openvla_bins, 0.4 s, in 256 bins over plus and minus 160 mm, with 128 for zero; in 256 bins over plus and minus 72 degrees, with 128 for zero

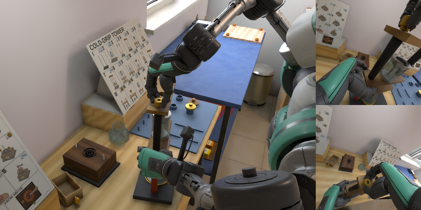R 4 -11 753, -5 83 55, -61 -46 64, 17, tips 14 31 124, 23 63 125, 6 62 125, -11 43 56, -22 42 51. L -7 137 847, 11 -1 99, 99 12 -11, 35, tips 15 -11 124, 16 -77 125, 6 -45 62, -10 -43 56, -22 -42 51. Base. Camera 1565, 4 -83 -55

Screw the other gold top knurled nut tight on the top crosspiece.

129 128 129 126 163 151 6 128 128 128 128 128 128 128 128 128 128 128 128 128 128 128 128 128 128 128 128 128 53 128 128 128 128 128 128 128 128 128 128 128 128 128 128 128 128 128 128
